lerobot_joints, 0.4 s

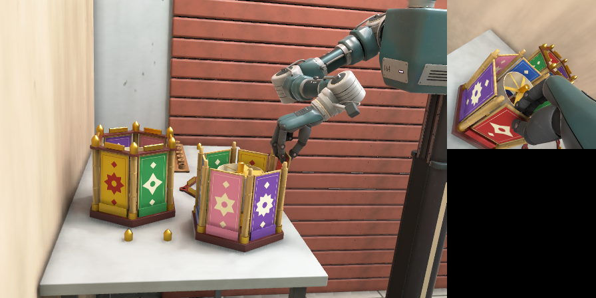R joints 59 0 -88 102 13 -107 88, 451 173 194, 16 -8 -98, 99 1 16, 0, tips 15 38 124, 23 52 125, 6 52 125, -10 43 56, -22 42 51. Torso joints 775. Base. Camera 793 1193 514, -17 -94 -28, -98 16 7
{"j1.pos": 59.1, "j2.pos": -0.5, "j3.pos": -87.8, "j4.pos": 102.4, "j5.pos": 12.8, "j6.pos": -106.7, "j7.pos": 87.6, "grip.pos": 0, "thumb_x.pos": 14.9, "thumb_y.pos": 38.1, "thumb_z.pos": 124.0, "index_x.pos": 23.4, "index_y.pos": 52.3, "index_z.pos": 125.1, "middle_x.pos": 6.0, "middle_y.pos": 52.1, "middle_z.pos": 125.0, "ring_x.pos": -9.8, "ring_y.pos": 43.0, "ring_z.pos": 55.9, "little_x.pos": -21.9, "little_y.pos": 41.9, "little_z.pos": 51.0, "t1.pos": 775.2, "forward.pos": 0.0, "left.pos": 0.0, "turn_left.pos": 0.0}

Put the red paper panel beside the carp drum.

{"j1.pos": 58.3, "j2.pos": -0.2, "j3.pos": -88.2, "j4.pos": 101.3, "j5.pos": 12.5, "j6.pos": -105.3, "j7.pos": 87.6, "grip.pos": 0, "thumb_x.pos": 16.4, "thumb_y.pos": 52.1, "thumb_z.pos": 119.0, "index_x.pos": 21.9, "index_y.pos": 45.8, "index_z.pos": 122.4, "middle_x.pos": 5.5, "middle_y.pos": 45.3, "middle_z.pos": 121.3, "ring_x.pos": -9.9, "ring_y.pos": 43.2, "ring_z.pos": 55.7, "little_x.pos": -21.3, "little_y.pos": 41.1, "little_z.pos": 50.8, "t1.pos": 775.2, "forward.pos": -0.1, "left.pos": 0.0, "turn_left.pos": 0.0}
